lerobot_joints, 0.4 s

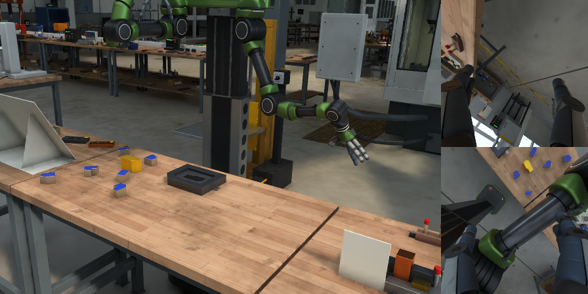R joints 9 82 135 -24 113 15, 259 -200 1579, 13 1 -99, 74 -67 9, 126, tips 0 -75 146, 12 74 147, -12 74 147. L joints 70 22 80 -27 -94 -35, 247 825 1025, 19 61 -77, -83 -32 -46, 126, tips 0 75 145, 12 -74 147, -12 -74 147. Torso joints 783. Base. Camera 1988 1061 1621, -84 -44 -32, -47 88 2
{"right_j1.pos": 9.0, "right_j2.pos": 82.0, "right_j3.pos": 135.0, "right_j4.pos": -24.1, "right_j5.pos": 112.8, "right_j6.pos": 15.3, "right_grip.pos": 100, "right_thumb_x.pos": 0.0, "right_thumb_y.pos": -74.8, "right_thumb_z.pos": 145.6, "right_index_x.pos": 11.5, "right_index_y.pos": 73.6, "right_index_z.pos": 146.7, "right_middle_x.pos": -11.5, "right_middle_y.pos": 73.6, "right_middle_z.pos": 146.7, "left_j1.pos": 69.6, "left_j2.pos": 22.5, "left_j3.pos": 79.8, "left_j4.pos": -27.2, "left_j5.pos": -94.4, "left_j6.pos": -35.3, "left_grip.pos": 100, "left_thumb_x.pos": 0.0, "left_thumb_y.pos": 75.2, "left_thumb_z.pos": 145.4, "left_index_x.pos": 11.5, "left_index_y.pos": -74.1, "left_index_z.pos": 146.5, "left_middle_x.pos": -11.5, "left_middle_y.pos": -74.1, "left_middle_z.pos": 146.5, "t1.pos": 783.3, "forward.pos": 0.0, "left.pos": 0.0, "turn_left.pos": 0.0}

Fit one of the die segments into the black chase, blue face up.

{"right_j1.pos": 9.4, "right_j2.pos": 81.3, "right_j3.pos": 134.6, "right_j4.pos": -25.8, "right_j5.pos": 112.6, "right_j6.pos": 14.4, "right_grip.pos": 98, "right_thumb_x.pos": 0.0, "right_thumb_y.pos": -67.8, "right_thumb_z.pos": 145.6, "right_index_x.pos": 11.5, "right_index_y.pos": 66.6, "right_index_z.pos": 146.8, "right_middle_x.pos": -11.5, "right_middle_y.pos": 66.6, "right_middle_z.pos": 146.8, "left_j1.pos": 69.7, "left_j2.pos": 22.5, "left_j3.pos": 80.1, "left_j4.pos": -27.2, "left_j5.pos": -94.6, "left_j6.pos": -35.4, "left_grip.pos": 100, "left_thumb_x.pos": 0.0, "left_thumb_y.pos": 75.2, "left_thumb_z.pos": 145.4, "left_index_x.pos": 11.5, "left_index_y.pos": -74.1, "left_index_z.pos": 146.5, "left_middle_x.pos": -11.5, "left_middle_y.pos": -74.1, "left_middle_z.pos": 146.5, "t1.pos": 783.2, "forward.pos": 0.0, "left.pos": 0.0, "turn_left.pos": 0.0}
